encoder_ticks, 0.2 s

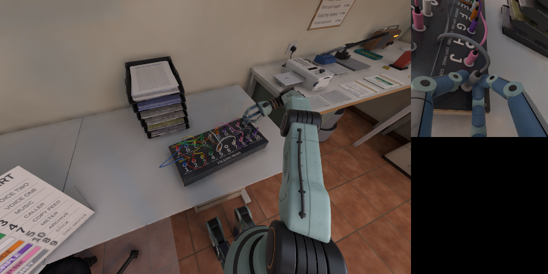R joints 40 68 36 56 106 -38, 531 -242 821, 12 86 -49, 99 -15 -1, 10, tips 0 -25 146, 7 2 147, -7 2 147. Torso joints 150. Base. Camera 53 184 1393, 58 -21 -79, -34 -94 0
2509,2824,2458,2684,3249,1619,10,0,-25,146,7,2,147,-7,2,147,150,0,0,2048

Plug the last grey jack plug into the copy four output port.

2509,2824,2459,2684,3248,1617,16,0,-29,146,9,3,146,-9,3,147,150,0,0,2048
